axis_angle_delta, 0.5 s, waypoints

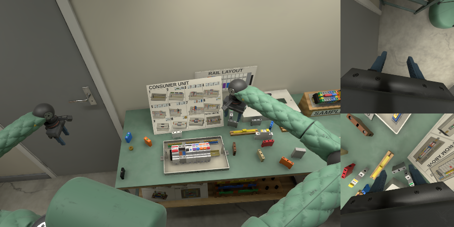R 800 -300 113, 0 0 -100, 42 91 0, 61. L 543 587 132, 0 0 -100, -98 -22 0, 56. Camera 9 -181 992, 65 19 -73, 18 -98 -10

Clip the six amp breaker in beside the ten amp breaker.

right position: 7.4 -0.4 0.0; rotation: -0.01 0.00 -1.00 44.7
left position: 0.0 0.0 0.0; rotation: 0.72 -0.68 0.15 0.1
